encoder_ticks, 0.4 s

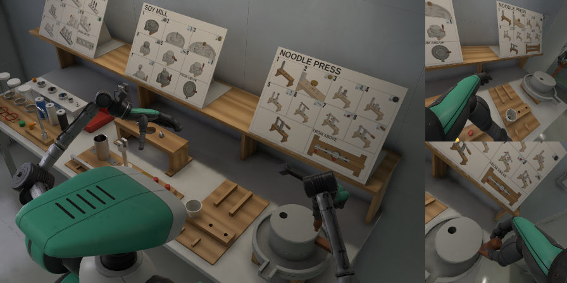R joints 104 61 -67 107 74 -88 43, 549 -248 274, 1 1 -100, 100 0 1, 21, tips 14 26 125, 24 61 126, 6 62 125, -10 43 56, -22 42 51. L joints 42 72 0 104 111 -77 29, 483 287 294, -12 -70 -71, -99 17 1, 96, tips 15 29 113, 21 -122 113, 4 -123 114, -12 -123 111, -29 -119 90. Torso joints 197. Base. Camera -216 -482 1120, 61 48 -63, 63 -78 0
3237,2746,1288,3264,2886,1048,2533,21,14,26,125,24,61,126,6,62,125,-10,43,56,-22,42,51,2526,2863,2045,3230,3309,1168,2376,96,15,29,113,21,-122,113,4,-123,114,-12,-123,111,-29,-119,90,197,0,0,2048

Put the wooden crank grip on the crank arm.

3189,2822,1301,3217,2896,1112,2422,6,16,35,123,23,55,124,7,60,124,-10,42,56,-22,42,51,2525,2863,2046,3229,3309,1168,2376,96,14,29,113,21,-123,113,3,-123,114,-12,-123,112,-29,-119,90,197,0,0,2048
